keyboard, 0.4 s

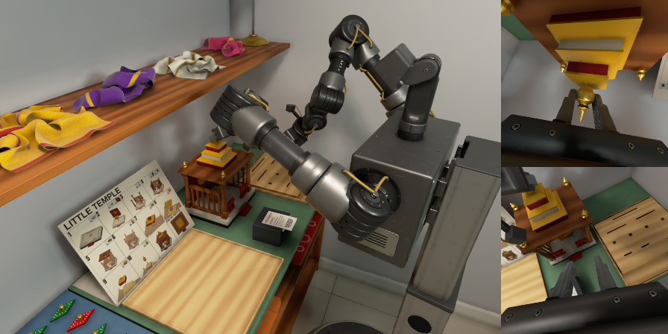R 109 575 1114, -49 77 41, 64 0 77, 34. L -133 562 1179, -57 57 59, -72 0 -69, 29. Base. Camera 884, 0 51 86, 100 0 0

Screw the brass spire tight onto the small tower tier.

L> e17 x5
